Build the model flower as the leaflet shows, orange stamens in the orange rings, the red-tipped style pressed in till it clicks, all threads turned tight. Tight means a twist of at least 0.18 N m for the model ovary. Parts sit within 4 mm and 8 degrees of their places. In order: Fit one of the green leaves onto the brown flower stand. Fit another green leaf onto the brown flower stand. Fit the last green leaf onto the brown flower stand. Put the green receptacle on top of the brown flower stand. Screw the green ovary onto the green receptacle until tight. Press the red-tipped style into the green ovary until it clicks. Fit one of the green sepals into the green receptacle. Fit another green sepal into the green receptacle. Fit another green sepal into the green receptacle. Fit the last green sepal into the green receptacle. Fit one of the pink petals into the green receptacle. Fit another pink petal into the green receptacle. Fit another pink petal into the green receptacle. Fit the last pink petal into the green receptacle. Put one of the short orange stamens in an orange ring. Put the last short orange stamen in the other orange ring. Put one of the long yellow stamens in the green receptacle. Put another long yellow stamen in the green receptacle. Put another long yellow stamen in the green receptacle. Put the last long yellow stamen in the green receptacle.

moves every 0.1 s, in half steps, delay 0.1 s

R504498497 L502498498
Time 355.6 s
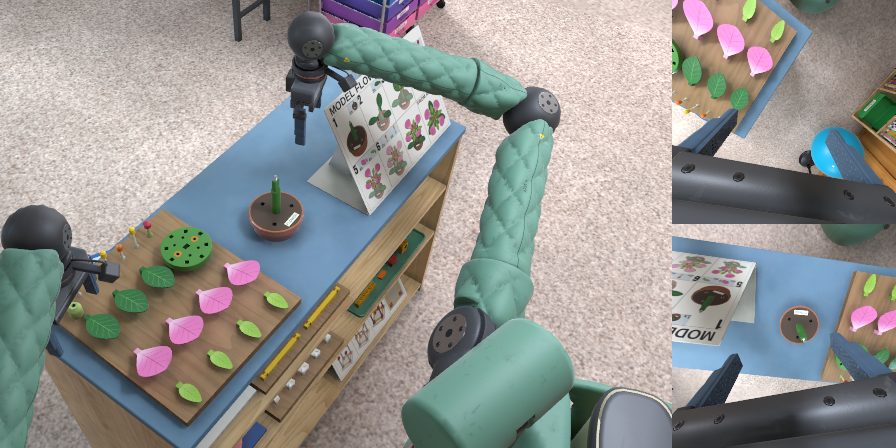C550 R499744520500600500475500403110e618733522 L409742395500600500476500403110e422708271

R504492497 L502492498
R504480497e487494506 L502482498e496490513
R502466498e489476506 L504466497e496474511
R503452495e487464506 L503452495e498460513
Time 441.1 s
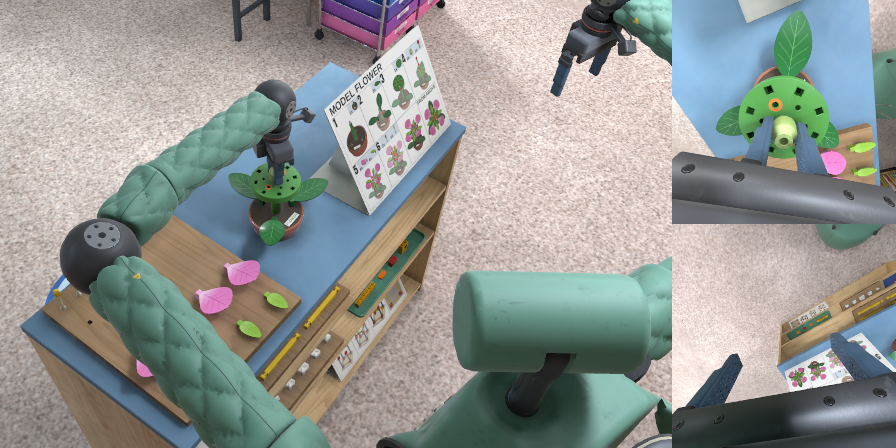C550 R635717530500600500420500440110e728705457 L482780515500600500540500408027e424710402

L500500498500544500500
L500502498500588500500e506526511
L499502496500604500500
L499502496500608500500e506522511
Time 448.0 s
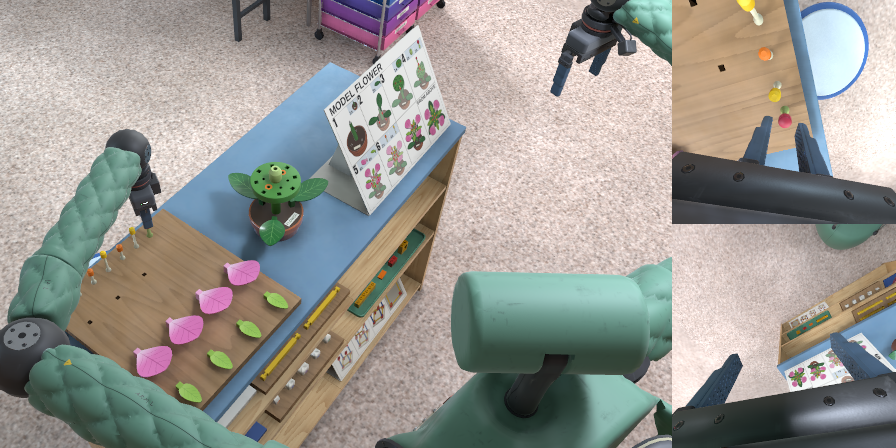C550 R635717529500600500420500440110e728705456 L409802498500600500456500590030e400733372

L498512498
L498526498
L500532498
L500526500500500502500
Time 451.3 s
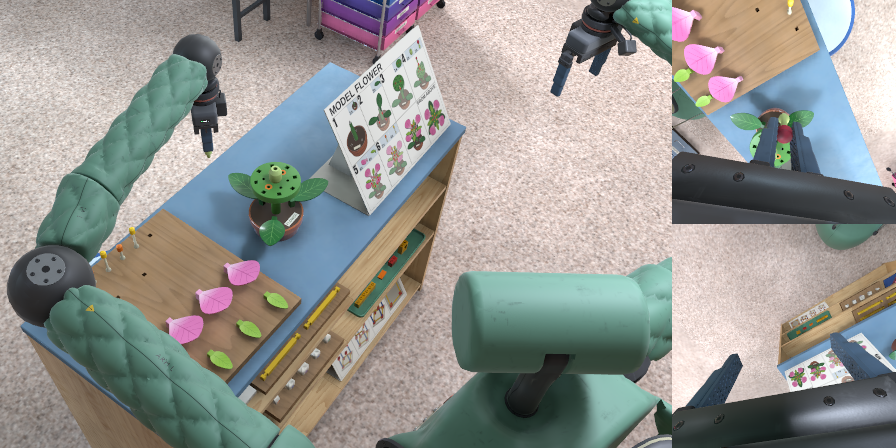C550 R635717530500600500420500440110e728705456 L450748508499600500480500598016e412705387

L607480521500516500500e551494560
L603520520500512498500e547510559
L586550517500508498500e540526554
L556564508502506500500e526536540
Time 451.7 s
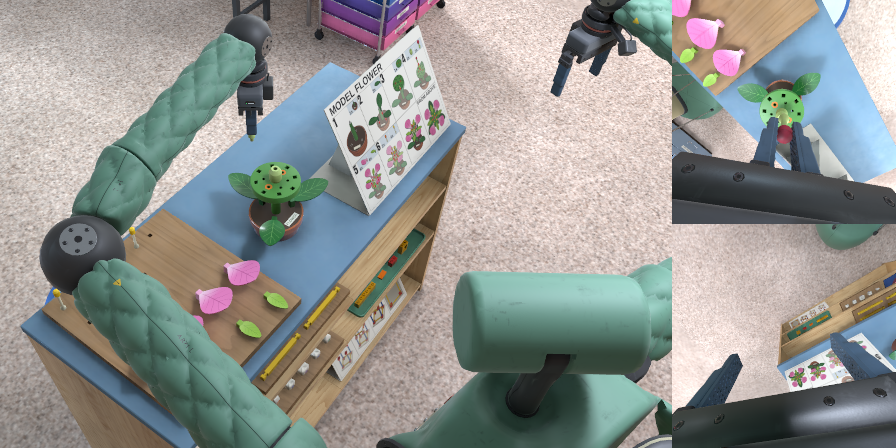C550 R635717530500600500420500440110e728705457 L473743513499600499491500600016e422702398

L533562504e515538526
L512548498
L504540497
L501524496
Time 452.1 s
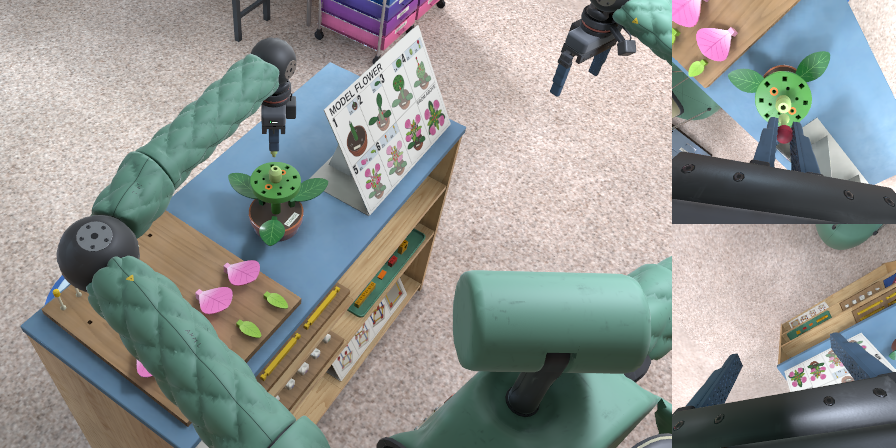C550 R634717530500600500420500440110e728706457 L481757515499600500494500600016e423708401

L502516498
L500506498
hold
hold
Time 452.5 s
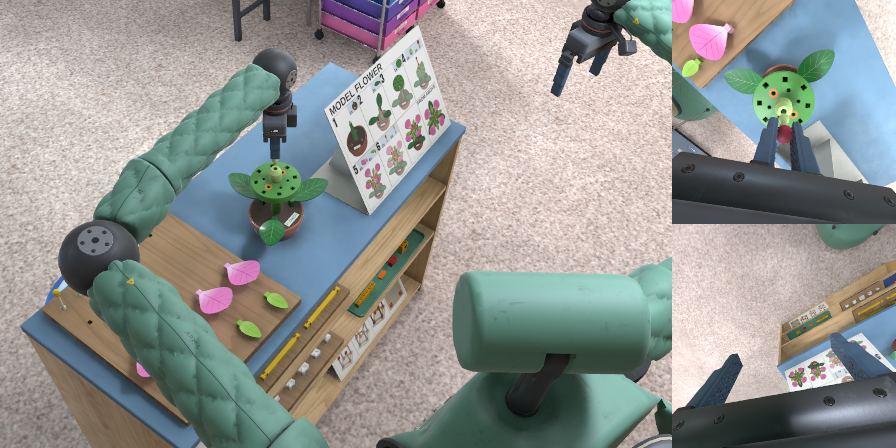C550 R635717530500600500420500440110e728706457 L482762515499600500494500600016e423711402

hold
L499504496500500498500
L499512496
L499514496
L499510496
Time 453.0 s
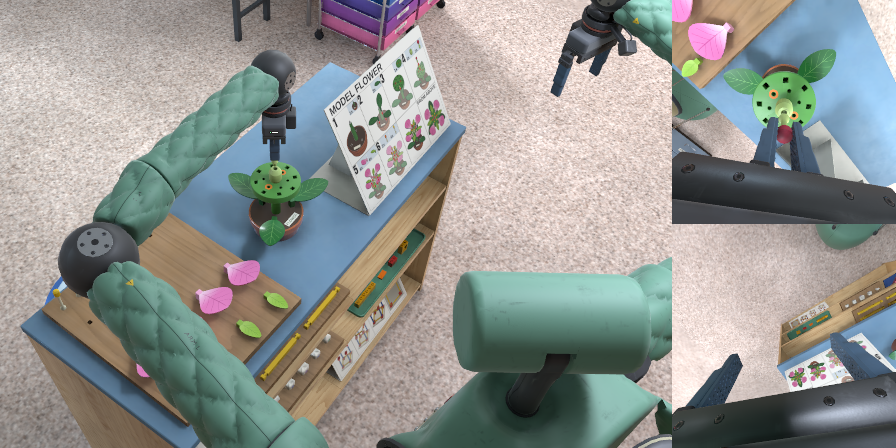C550 R635717529500600500420500440110e728706457 L482763515500600500494500600016e423712402

L499510496
L499510496
L499510496
L499508496
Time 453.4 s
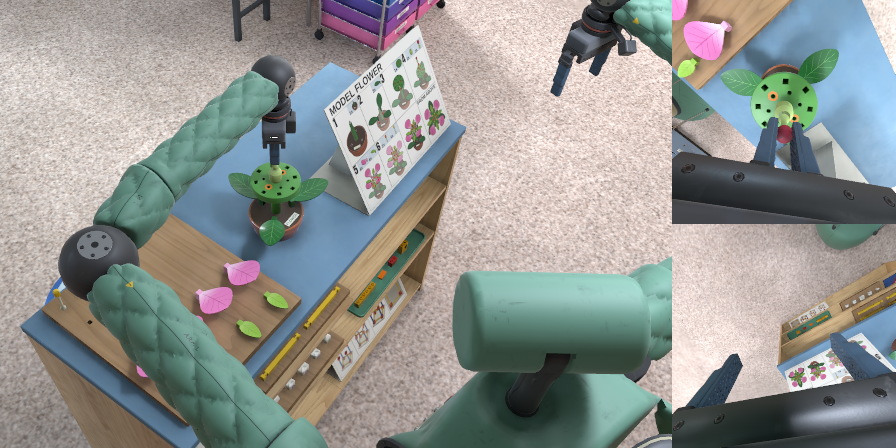C550 R635717530500600500420500440110e728706457 L482766515500600500494500600016e422714402

hold
hold
hold
L499502496e513502516
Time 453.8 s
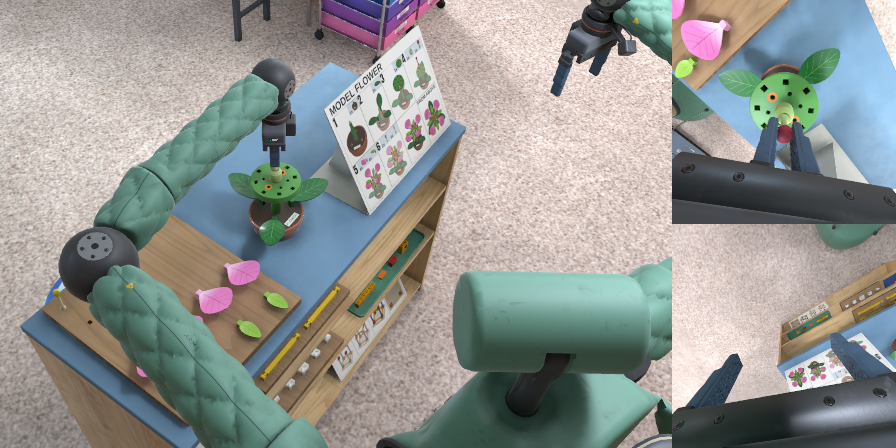C550 R635717530500600500420500440110e728706457 L482768515500600500494500600016e422715402

L499506496
L499510496
L499512496
L500514498498500500500
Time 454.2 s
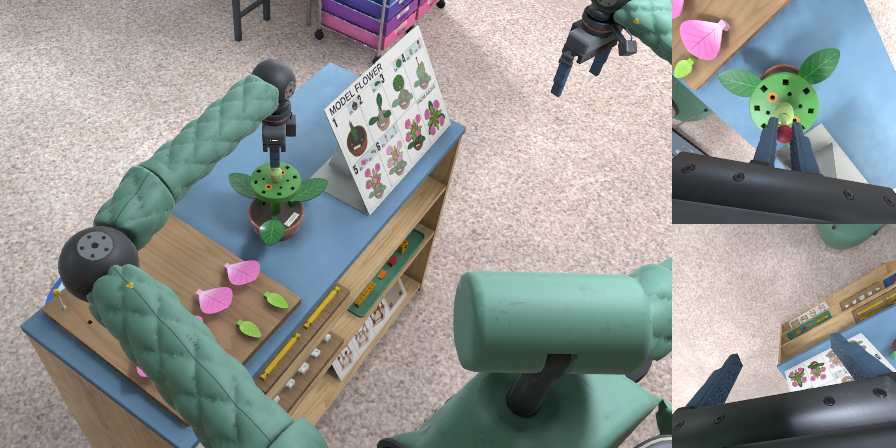C550 R635717529500600500420500440110e728705457 L482768515500600501494499600016e422714402

L500516498
hold
hold
L499508496
L499502496
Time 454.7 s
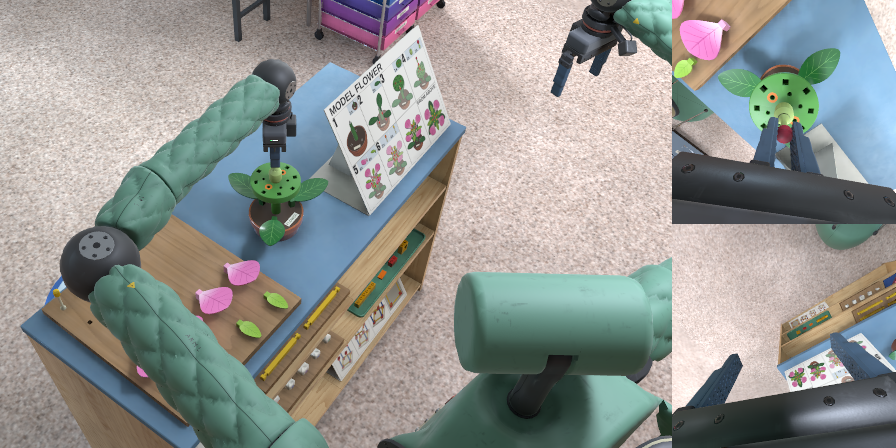C550 R635717529500600500420500440110e728706457 L482768515500600500494500600016e423714402

L499496496
L499490496
hold
hold
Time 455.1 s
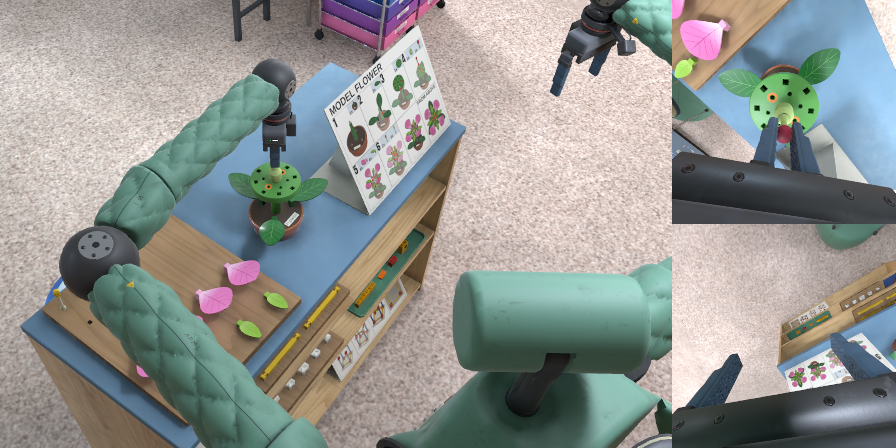C550 R634717530500600500420500440110e728706457 L482768515500600500494500600016e423714402

L499490496500500500524
hold
hold
hold
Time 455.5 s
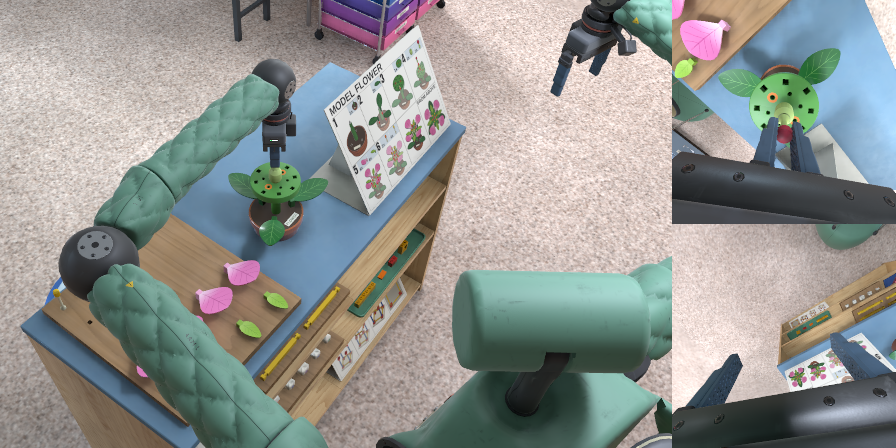C550 R635717530500600500420500440110e728705456 L482768515500600500494500600027e422714402

hold
hold
hold
L499508496
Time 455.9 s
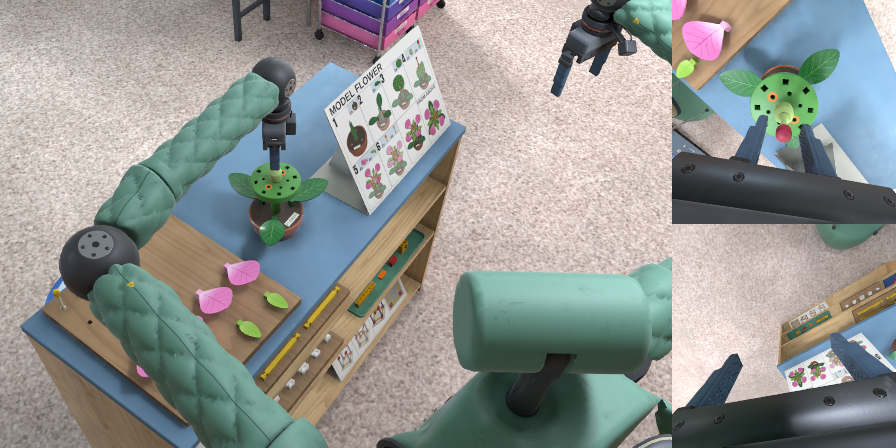C550 R635717530500600500420500440110e728705457 L482767515500600500494500600040e423714402

L501520496500498500500
L501532496
L499538496e508522513
L500536498
